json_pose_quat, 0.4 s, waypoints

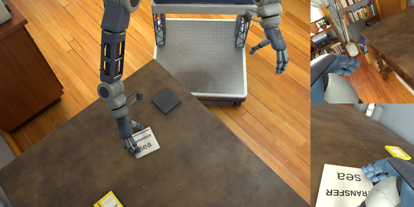R 855 -222 795, 10 48 -87, 99 -3 10, 81, tips 14 -6 104, 18 88 104, 3 89 105, -11 89 102. L 639 200 1003, 38 -28 -88, -70 -71 -7, 81, tips 13 16 100, 18 -95 101, 3 -96 102, -11 -96 99. Camera 1294 -37 1911, -46 -11 -88, -9 99 -8
{"right": {"position": [0.855, -0.222, 0.795], "rotation": [0.140, -0.683, -0.684, -0.214], "gripper": 0.081, "thumb": [0.014, -0.006, 0.104], "index": [0.018, 0.088, 0.104], "middle": [0.003, 0.089, 0.105], "ring": [-0.011, 0.089, 0.102]}, "left": {"position": [0.639, 0.200, 1.003], "rotation": [0.058, 0.894, -0.376, 0.235], "gripper": 0.081, "thumb": [0.013, 0.016, 0.100], "index": [0.018, -0.095, 0.101], "middle": [0.003, -0.096, 0.102], "ring": [-0.011, -0.096, 0.099]}}

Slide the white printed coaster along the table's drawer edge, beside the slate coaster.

{"right": {"position": [0.843, -0.142, 0.792], "rotation": [0.148, -0.652, -0.713, -0.212], "thumb": [0.013, -0.005, 0.103]}, "left": {"thumb": [0.013, 0.017, 0.100], "index": [0.018, -0.096, 0.101], "middle": [0.003, -0.097, 0.102]}}
